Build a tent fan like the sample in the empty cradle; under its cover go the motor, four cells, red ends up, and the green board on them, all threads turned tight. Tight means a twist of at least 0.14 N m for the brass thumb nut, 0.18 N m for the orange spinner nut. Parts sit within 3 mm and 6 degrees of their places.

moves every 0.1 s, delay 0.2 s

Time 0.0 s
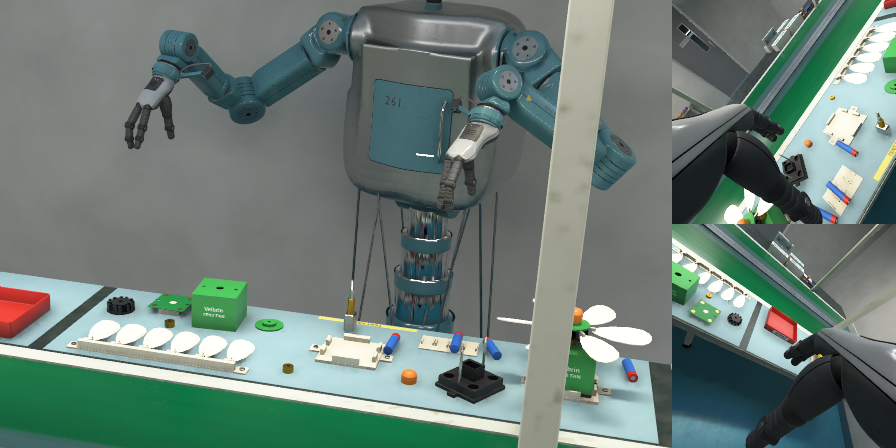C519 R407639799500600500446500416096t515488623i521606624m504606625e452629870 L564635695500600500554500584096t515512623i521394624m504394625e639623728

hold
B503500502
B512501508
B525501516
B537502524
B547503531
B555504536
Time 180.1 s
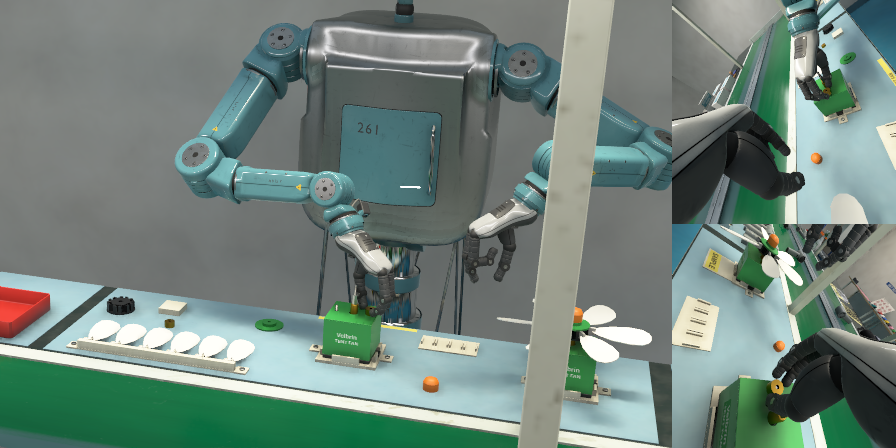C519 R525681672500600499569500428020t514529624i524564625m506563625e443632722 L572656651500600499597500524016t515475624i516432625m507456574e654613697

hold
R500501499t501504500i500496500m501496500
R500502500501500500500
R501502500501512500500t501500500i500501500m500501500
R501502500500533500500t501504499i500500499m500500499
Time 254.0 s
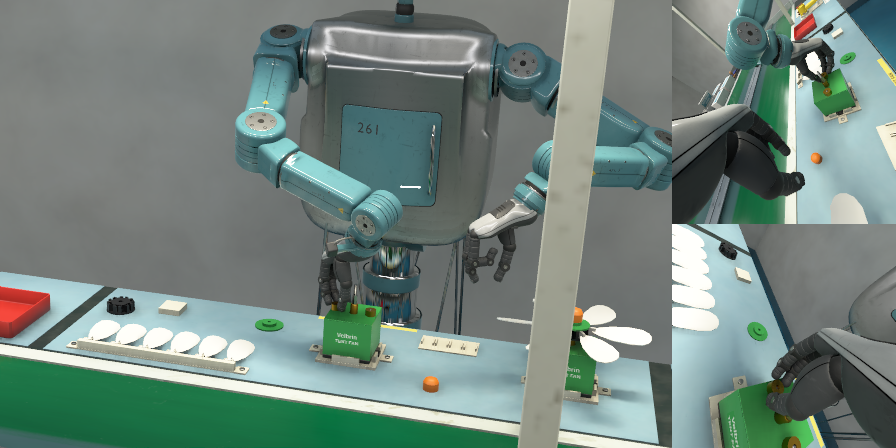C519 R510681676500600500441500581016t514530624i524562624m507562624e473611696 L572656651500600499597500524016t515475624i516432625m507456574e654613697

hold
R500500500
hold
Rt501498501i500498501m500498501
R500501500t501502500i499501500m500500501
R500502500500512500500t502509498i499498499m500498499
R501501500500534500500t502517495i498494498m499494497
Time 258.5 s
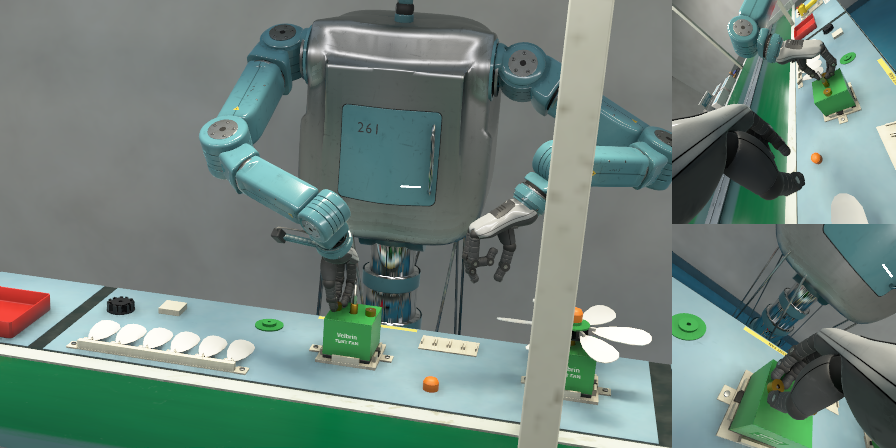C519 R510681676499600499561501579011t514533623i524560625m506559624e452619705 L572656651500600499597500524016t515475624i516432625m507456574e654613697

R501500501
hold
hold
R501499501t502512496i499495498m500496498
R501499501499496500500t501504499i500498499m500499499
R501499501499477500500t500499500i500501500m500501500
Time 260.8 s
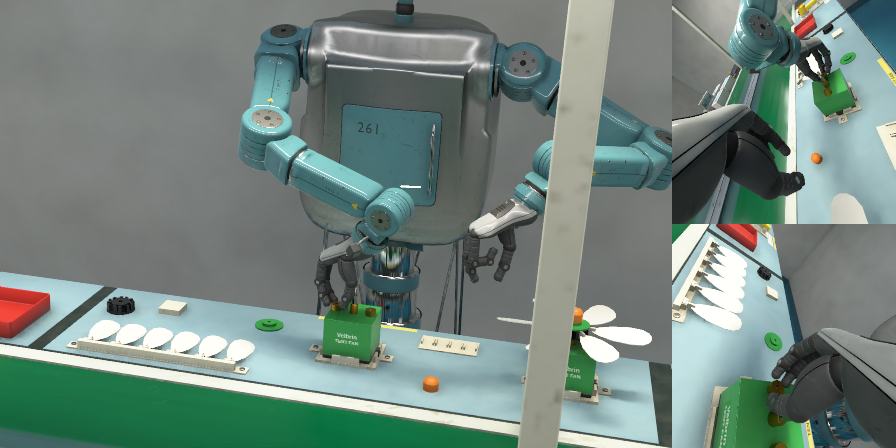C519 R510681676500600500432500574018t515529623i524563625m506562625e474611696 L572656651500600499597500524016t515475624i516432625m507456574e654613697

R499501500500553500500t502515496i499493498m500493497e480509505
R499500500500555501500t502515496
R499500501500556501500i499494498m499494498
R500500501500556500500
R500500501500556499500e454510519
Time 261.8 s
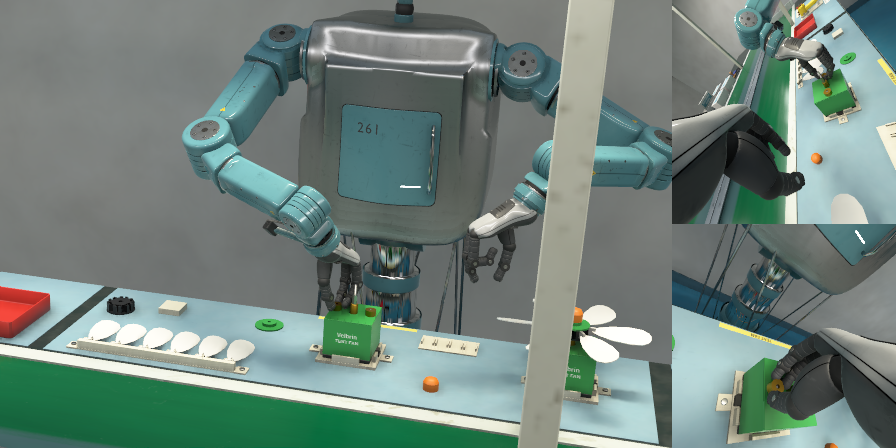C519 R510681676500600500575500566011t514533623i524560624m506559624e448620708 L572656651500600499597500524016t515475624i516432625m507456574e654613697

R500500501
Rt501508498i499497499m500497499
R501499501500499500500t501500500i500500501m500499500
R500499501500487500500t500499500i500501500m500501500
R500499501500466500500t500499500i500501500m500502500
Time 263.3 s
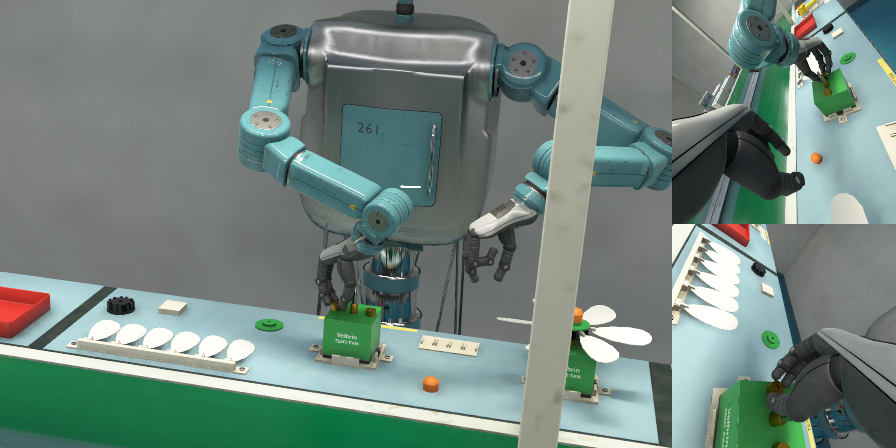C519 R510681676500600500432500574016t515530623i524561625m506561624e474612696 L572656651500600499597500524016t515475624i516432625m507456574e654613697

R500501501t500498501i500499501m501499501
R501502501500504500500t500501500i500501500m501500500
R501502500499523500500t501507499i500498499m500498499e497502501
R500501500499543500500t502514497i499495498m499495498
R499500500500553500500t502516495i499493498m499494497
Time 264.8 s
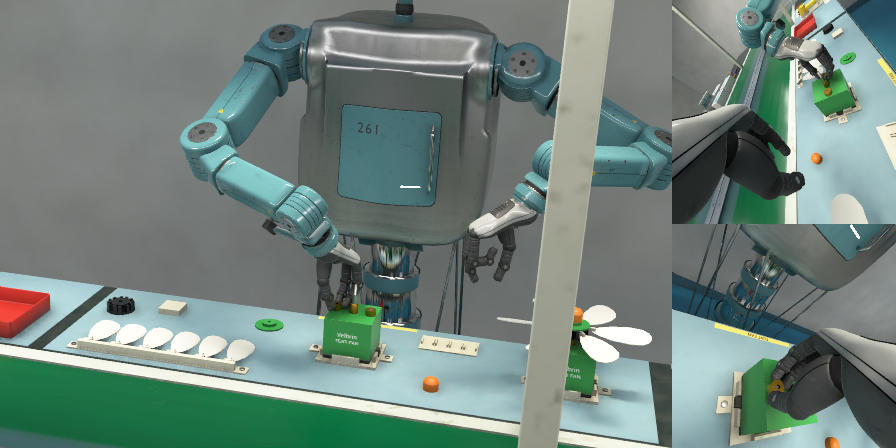C519 R510682676500600500576500565010t514533623i524559624m506559624e448621709 L572656651500600499597500524016t515475624i516432625m507456574e654613697

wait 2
Rt502507498i499497499m500497499
R500498501500496500500t500499500i500499500m500499500
R500499501500477500500i500501500m500501500e517492487
R500499500500457500500t500499500i500502500m500502500
R500499500500447500500
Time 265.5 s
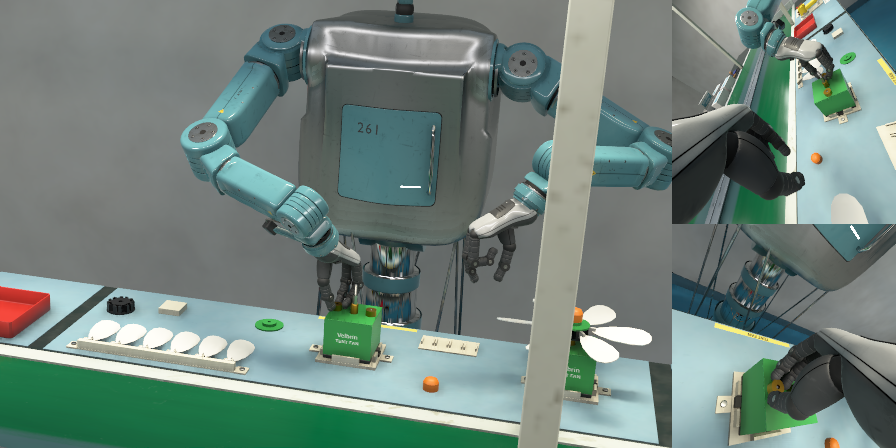C519 R510681677500600500567500575013t514531624i524559625m506559624e450620707 L572656651500600499597500524016t515475624i516432625m507456574e654613697

R500499500500445500500
R499500500500445501500m500501500
R499500500500445501500e531487490
R499500500499444500500
R499500500500448500500
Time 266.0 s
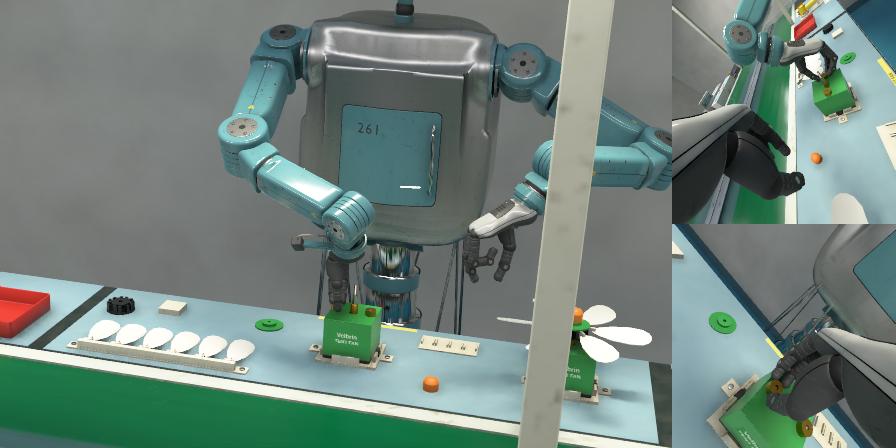C519 R510681677500600500485500599016t514530624i524561625m506561625e470614698 L572656651500600499597500524016t515475624i516432625m507456574e654613697

R500500500500467501500
R500500500t500501499
R500500500500498500500
hold
hold
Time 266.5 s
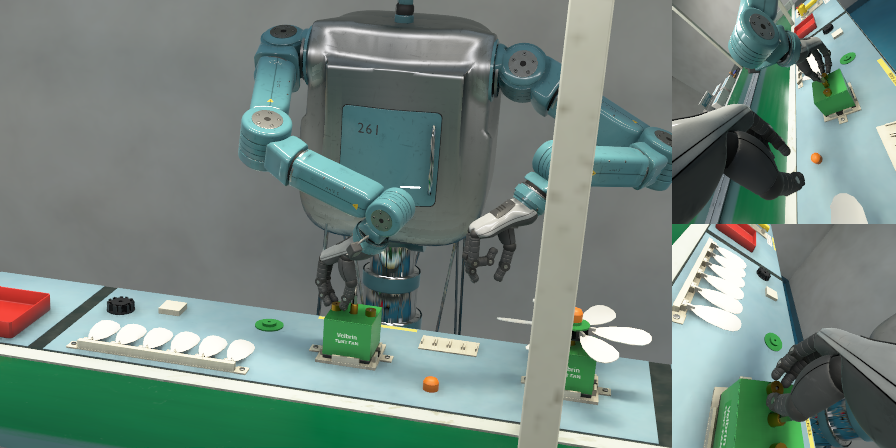C519 R510681676499600500432500573016t514530623i524561625m506562625e474611696 L572656651500600499597500524016t515475624i516432625m507456574e654613697

R500501500t501498501i500501501m501501501
R500502500500505500500t502503500i499499500m500499500
R500502500500523500500t502509498i499496498m500496498
R500501500500543499500t502517495i499492497m500492496e488506504
R500500501500553499500
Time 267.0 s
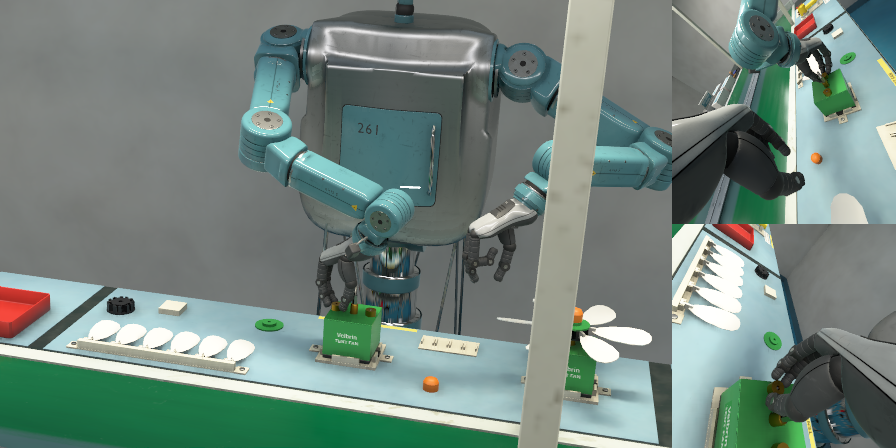C519 R510682676500600500442500582014t515531623i523561625m506561624e474613696 L572656651500600499597500524016t515475624i516432625m507456574e654613697

R500500501500555500500i499493498m500494498
R500500501500555500500
R500500500500555500500e459510514
R500500500500555499500
R500500500500552499500
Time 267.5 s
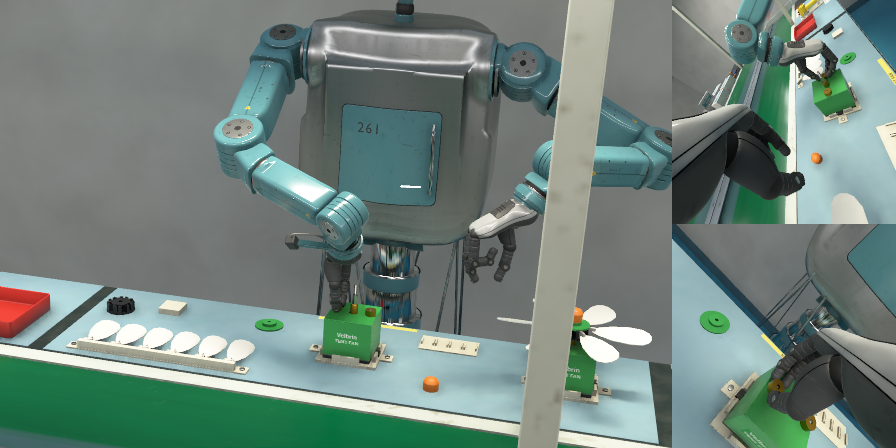C519 R510682676499600499535501594011t514533623i524560624m507559624e459618702 L572656651500600499597500524016t515475624i516432625m507456574e654613697

R500499500500534499500
hold
hold
Rt503515496i498492498m499494498
hold
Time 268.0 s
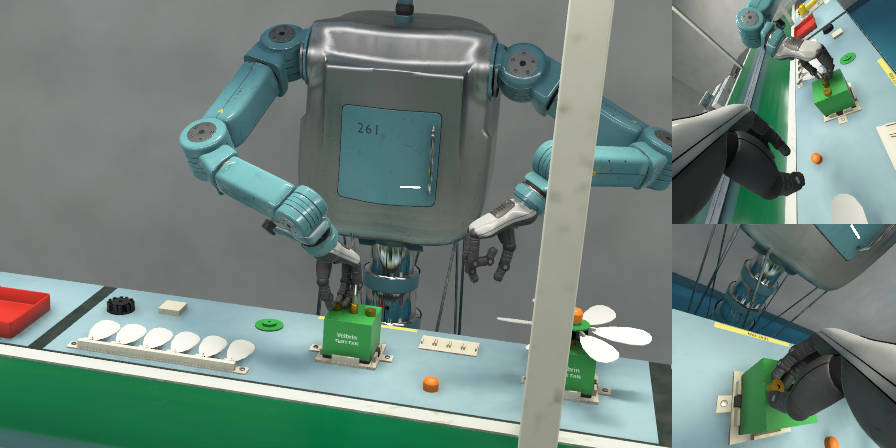C519 R510682676500600500576500565011t515533623i524560624m507559624e447621709 L572656651500600499597500524016t515475624i516432625m507456574e654613697

Rt501507498i499496499m500497499
R501499501t500500499i500500499m501500500
R500499501500488500500t499499500i500501500m501501500
R500499500500467500500t500499500m500502500
R500499500500451501500i500501500e541487477
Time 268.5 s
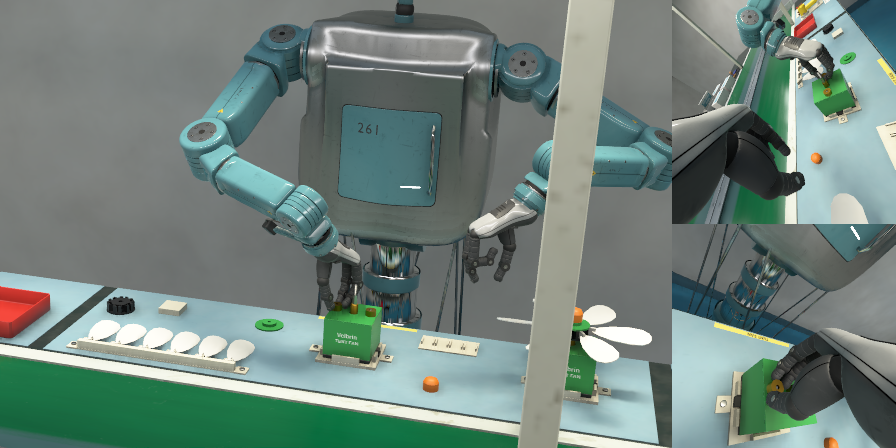C519 R510681677500600500572500570014t515531623i524561625m507560625e449621708 L572656651500600499597500524016t515475624i516432625m507456574e654613697

R500500500500445501500
R499500500500444500500t499501499
R499500500500444500500
R500500500500445501500e529488491
R500500500500445501500
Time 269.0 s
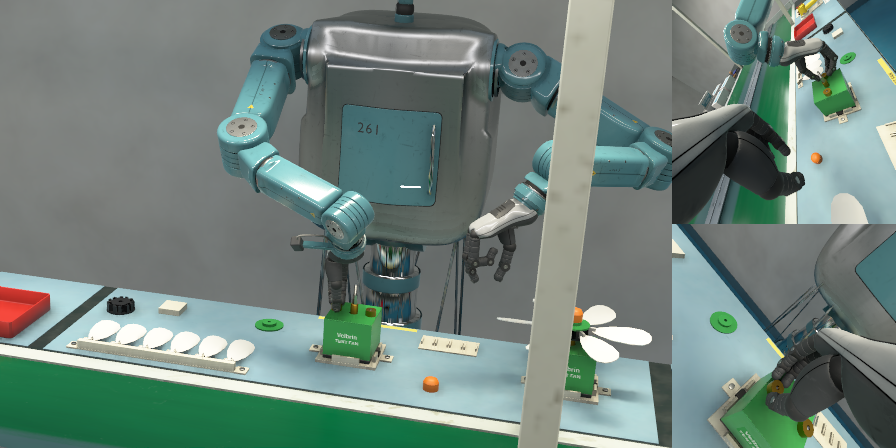C519 R510681676501600500485500599016t515531623i524562625m506561624e468615698 L572656651500600499597500524016t515475624i516432625m507456574e654613697

R500500500500457501500
R500500501500478500500
R499500500500494500500t500502500
R499500500
R500500500
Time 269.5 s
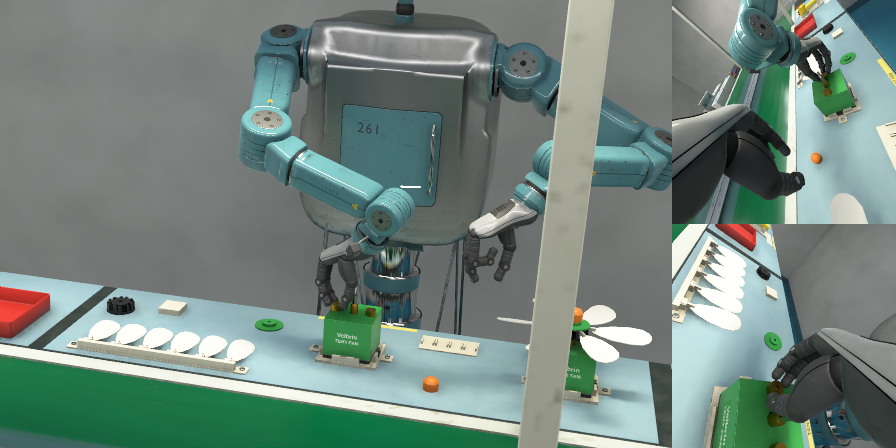C519 R510681676500600500432500573016t514530623i524562625m506561624e474611696 L572656651500600499597500524016t515475624i516432625m507456574e654613697

Rt501498501i500500501m500499501
R500501500t501500500i500501500m500500501
R500502500500504500500t502506499i500498499m500498499
R500502500500523500500t502515496i499494498m500494497
R500501501500543500500t502518495i499492498m500492497
R499500501500553500500e479508505
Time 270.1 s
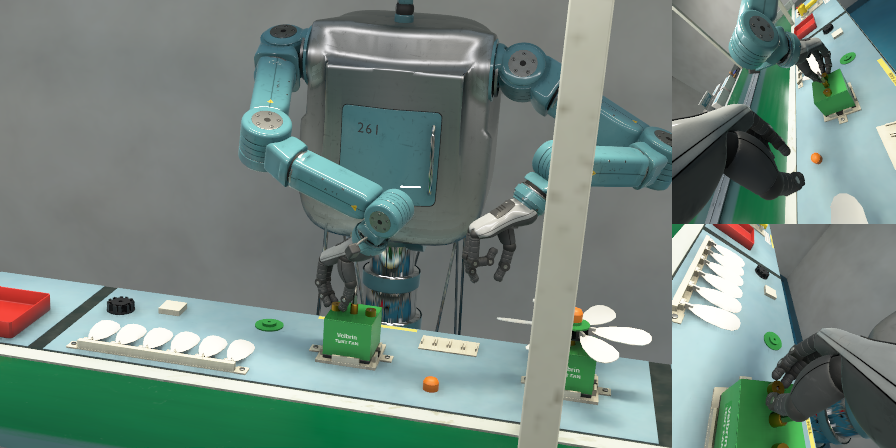C519 R510682676500600500442500581013t515532623i523561624m506560624e474613697 L572656651500600499597500524016t515475624i516432625m507456574e654613697

R500500501500556500500
R500500500500556500500
R500500500500556500500m499494497e459511515
R500500500500556499500
R500500500500553499500
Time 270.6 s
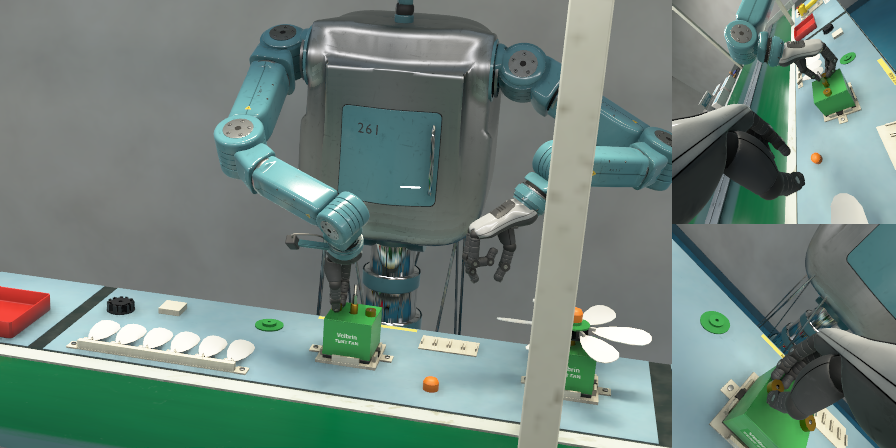C519 R510682676499600500535501594011t515533623i524560625m507559624e459618702 L572656651500600499597500524016t515475624i516432625m507456574e654613697

R500500500500534499500
hold
Rt502512496i499495498m500495498
R501500500500500500500t502509498i499496499m500497499
hold
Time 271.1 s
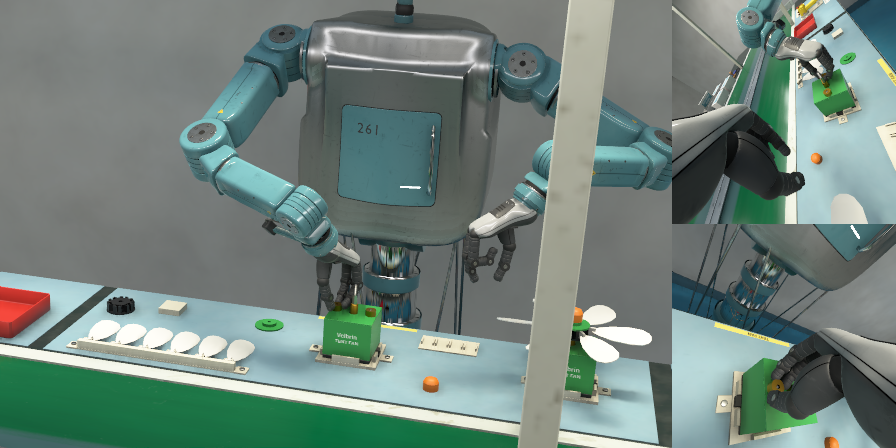C519 R510682676500600500576500565011t515533623i524560625m506559624e447621709 L572656651500600499597500524016t515475624i516432625m507456574e654613697

hold
R500499500t501505498i500498499m500498499
R500499501500496500500t500500499i500500499m500499500
R500499501500477500500t500499500i500501500m500501500
R500499500500457500500t500499500i500502500m500502500e535488479
R500500500500447500500t500499500
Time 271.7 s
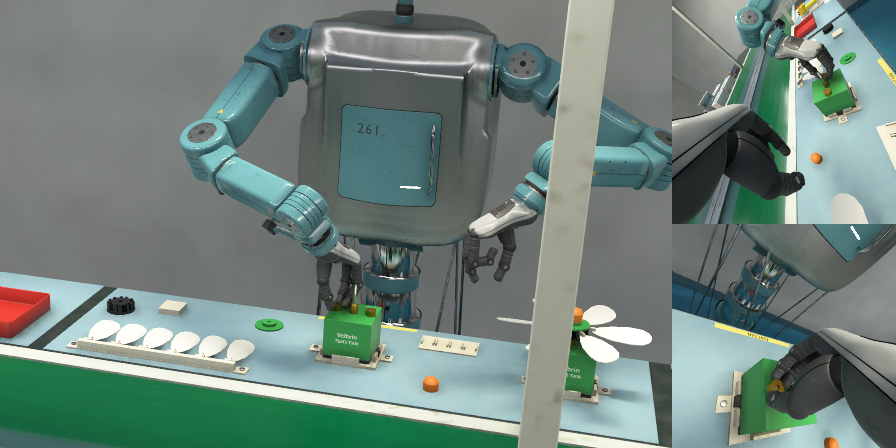C519 R510681677500600500572500569014t515531624i524561624m506560625e450620707 L572656651500600499597500524016t515475624i516432625m507456574e654613697

R500500500500445501500
R499500500500445501500
R499499500500445501500e532487489
R500500500500445500500
R500500500500448500500
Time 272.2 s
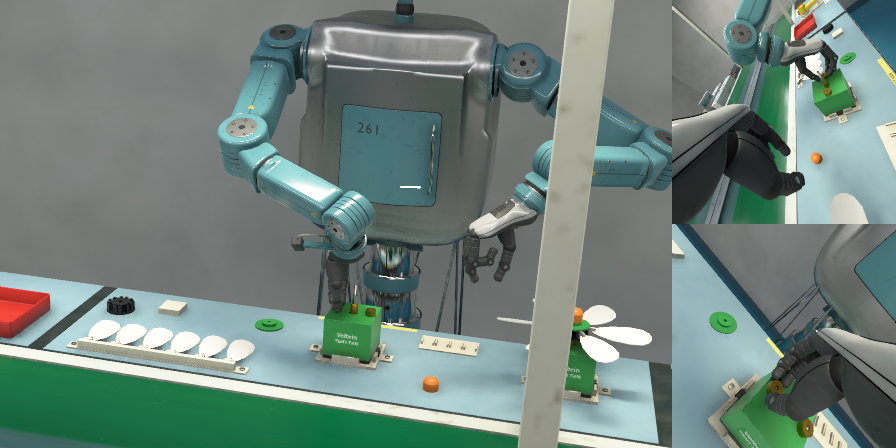C519 R510681677500600500485500599017t515530624i524563625m506561625e470614698 L572656651500600499597500524016t515475624i516432625m507456574e654613697

R500500500500467500500
R500500500500487500500t500501500
hold
R500500500
hold
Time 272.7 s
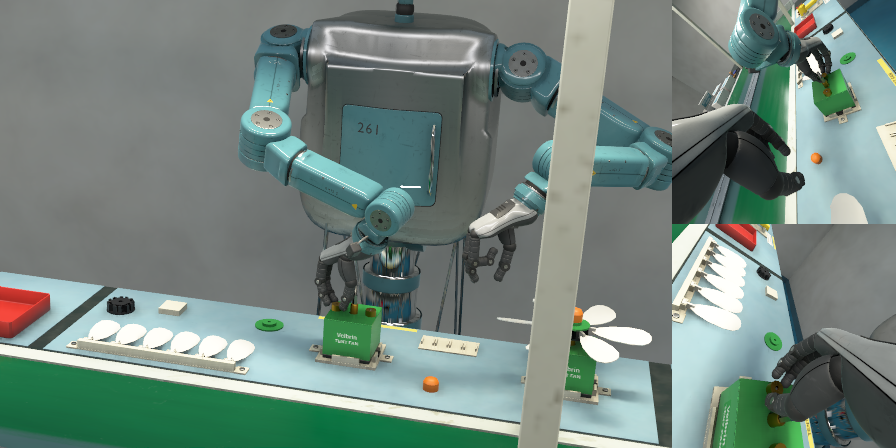C519 R510681677500600500432500573017t515529624i524563625m506561625e474612696 L572656651500600499597500524016t515475624i516432625m507456574e654613697

Rt500499501i500498501m500499501
R500502500500501500500t500504499i499500500m500499499
R500502500500513500500t501511497i499497499m500495498
R500501500500534500500t501518495i499493498m500492497
R499500500500549500500t502518495i499493498e485507504
R499500500500555500500t502516495
R499500500500556500500m499493497
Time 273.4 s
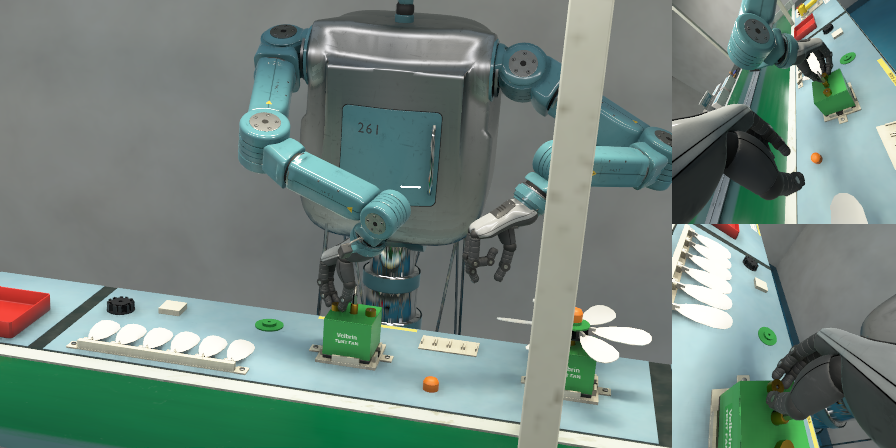C519 R510682676500600500457500590012t515533624i523560625m506559624e471614697 L572656651500600499597500524016t515475624i516432625m507456574e654613697

R499500500500557500500
R500500500500556500500e457511516
R500500500500556500500
R500500501501544499500
R500500501501523499500
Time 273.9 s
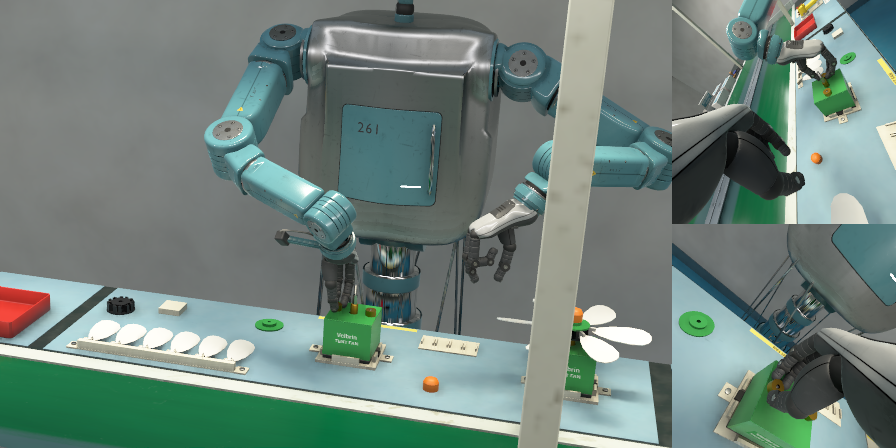C519 R510682676499600499553501585011t515533624i523561625m506559624e452619706 L572656651500600499597500524016t515475624i516432625m507456574e654613697

hold
hold
hold
R500499500t502512496i500495498m500495498
R500499500500496500500t501504499i500498499m500498499
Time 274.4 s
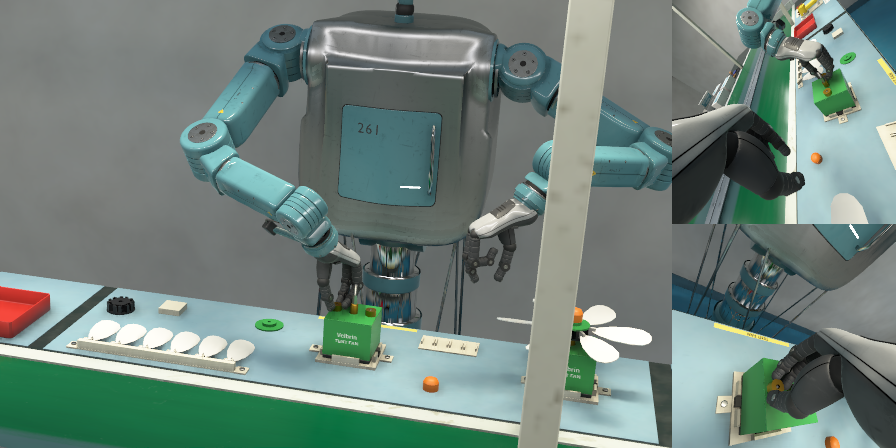C519 R510682676500600500576500565011t515533624i523561625m506559624e448621709 L572656651500600499597500524016t515475624i516432625m507456574e654613697

R500499500500477500500t500499500i500501500m500501500
R500499501499457500500t500499500i499501500m500501500
R500499500500447500500t499498500i500502500m500502500e542486478
R500499500500445500500i500502500
R500499500500445501500i500501501
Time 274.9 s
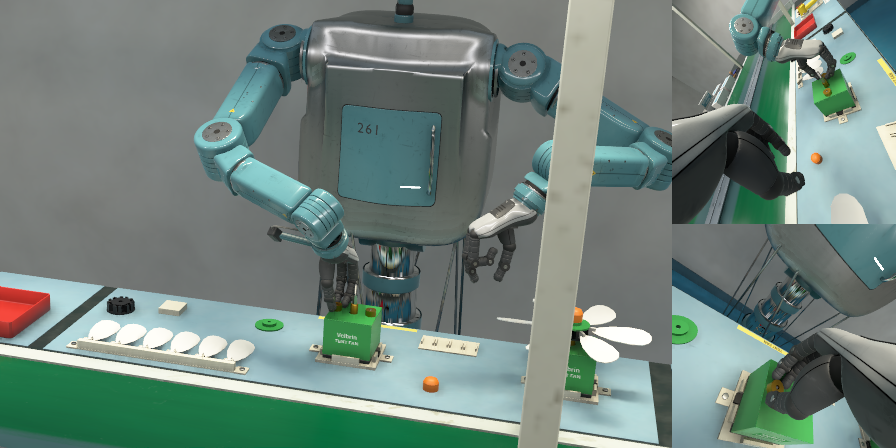C519 R510681677500600500534500594015t515531624i523562625m506560625e459618702 L572656651500600499597500524016t515475624i516432625m507456574e654613697

R500500500500444501500i500499500
R500500500500444500500i500499500e525488492
R499500500500449500500
R499500500500467500500
hold
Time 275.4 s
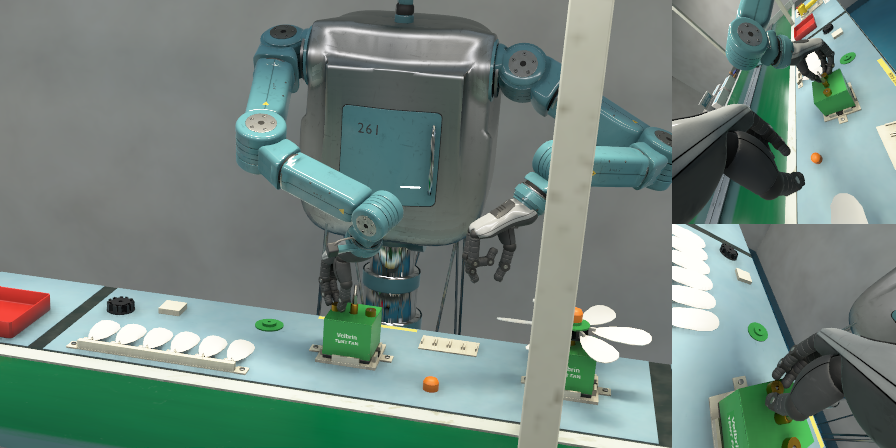C519 R510681676500600500441500581017t515530624i523562625m506561624e473612696 L572656651500600499597500524016t515475624i516432625m507456574e654613697

Rt500501500
hold
Rt500502499
Rt501501500i501502501m501501501
R500501500t501505499i500499500m501499500
R500502500500512500500t501511498i500496499m500496499
R500501500499533500500t502517495i499492498m499493497
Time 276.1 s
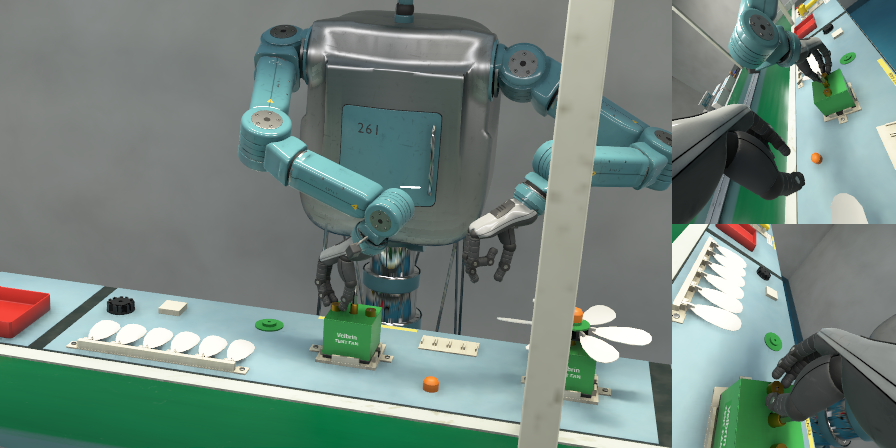C519 R510681676500600500432500574017t515530624i524563625m506562625e474612696 L572656651500600499597500524016t515475624i516432625m507456574e654613697

R500501501500550500500t502517495i499494498
R499501501500556500500i499493498m500493497e476509507
R500500501500556500500t502516495
R500500501500556500500
R500500501501556499500e457512517
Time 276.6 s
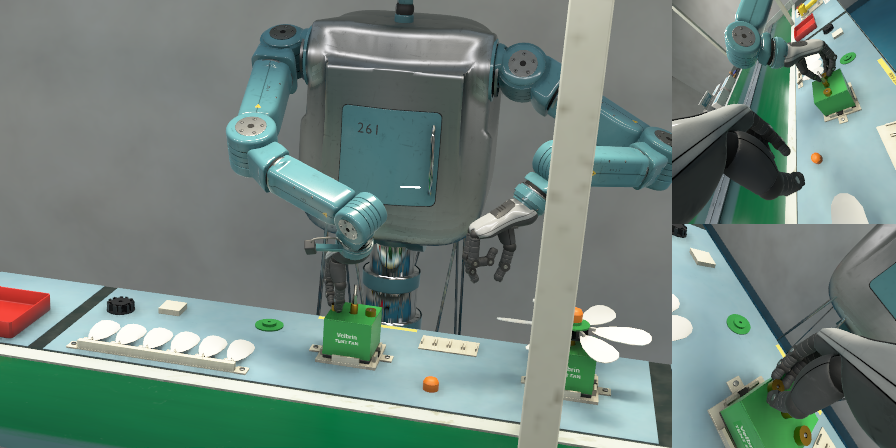C519 R510682676499600499506501600011t515533624i524560625m506559624e465616699 L572656651500600499597500524016t515475624i516432625m507456574e654613697

R500500500501556499500
R500500500500544499500
R500500501500523500500
hold
R501500500
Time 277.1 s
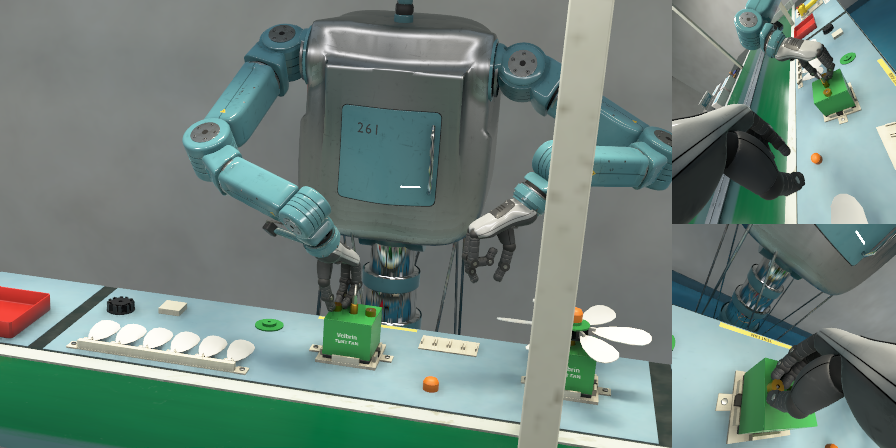C519 R510682676499600500575501566011t515533624i524560625m506559624e448621709 L572656651500600499597500524016t515475624i516432625m507456574e654613697

R501500500500500499500t502515495i499494498m500494498
Rt502511497i499496499m500496499
R501499501t500504499i500498499m500499499
R500499501500496500500t500499500i500501500m500500499
R500499500500477500500t500499500m500501500
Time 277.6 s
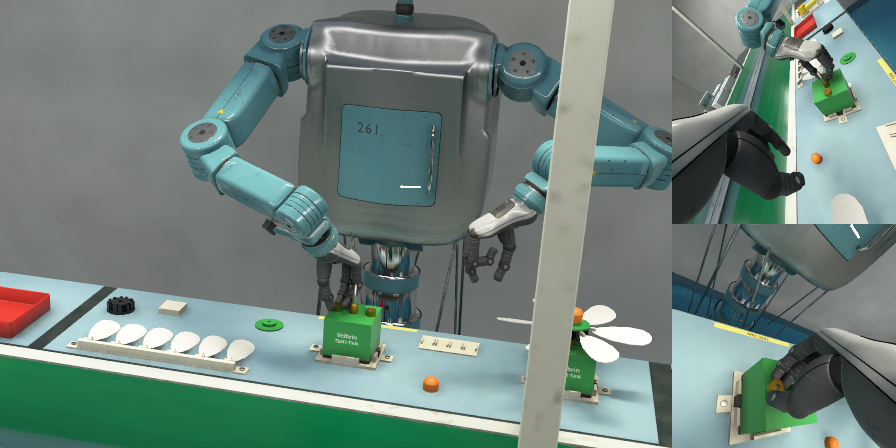C519 R510681676500600500576500565012t515533624i524560625m507560625e448621709 L572656651500600499597500524016t515475624i516432625m507456574e654613697

R500499500500457500500t500499500i500502500m500502500
R500500500500447501500t500499500i500502500m500502500e543486478
R500500500500445501500
R499499500500445500500
R499500500500445500500
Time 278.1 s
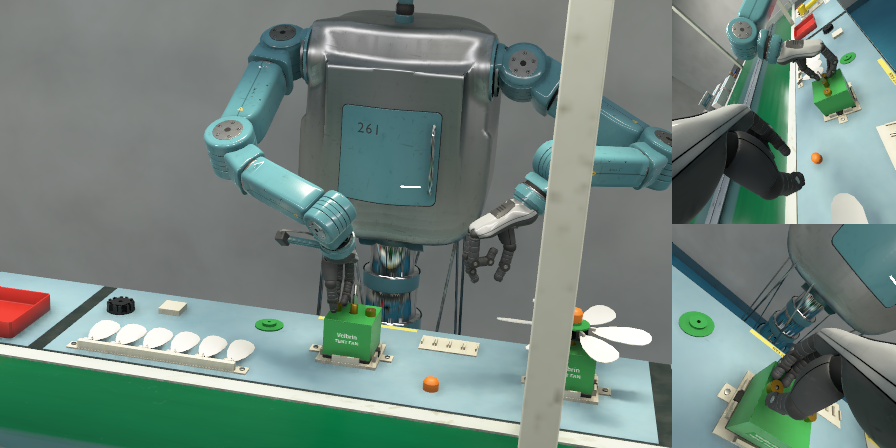C519 R510681676500600500515500599017t515530624i524563625m507562624e463616700 L572656651500600499597500524016t515475624i516432625m507456574e654613697

R499500499500444501500e524488492
R500500500500448501500
R500499500500467500500
R500500500500488500500
Rt499501499
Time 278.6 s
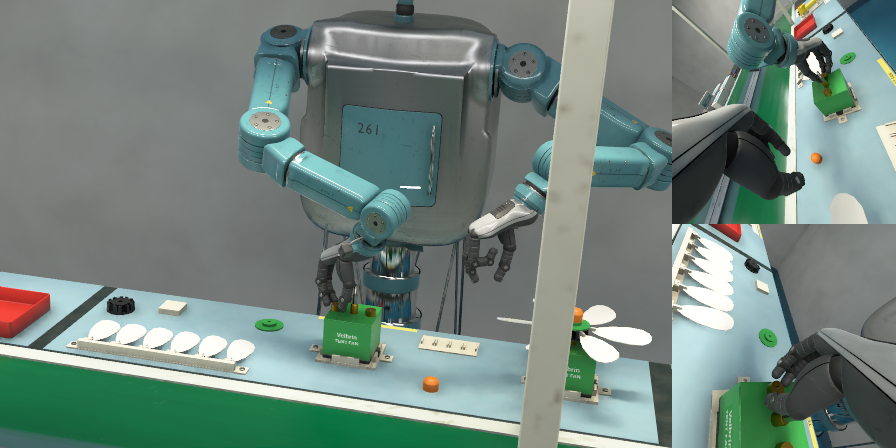C519 R510681676500600500433500574018t515530624i524563625m507562624e474612696 L572656651500600499597500524016t515475624i516432625m507456574e654613697

hold
R500500500500500500500t500501499
Rt501499501i500499501m500501501
R500501501t501504500i499499500m500499500
R500501500500513500500t502510498i499496499m499496499
R500501500500534500500t502518495i499493497m499492497e492505503
R500501500500549500500t502517495i499493498e484501502
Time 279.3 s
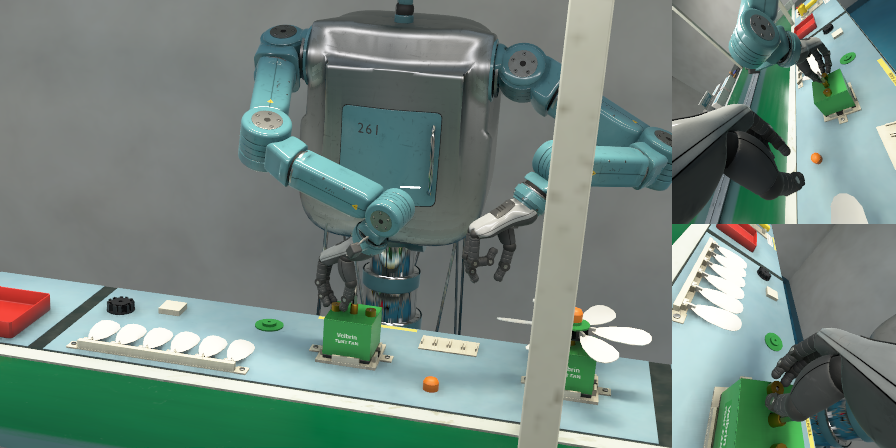C519 R510681677500600500433500574017t515530624i524562625m507562625e474612696 L572656651500600499597500524016t515475624i516432625m507456574e654613697

R499501501500555500500t502516495m500494498
R499500501500556500500i499494498e467505507
R500500501500556500500i499493498
R500500501500556500500
R500500501500557499500i499494498
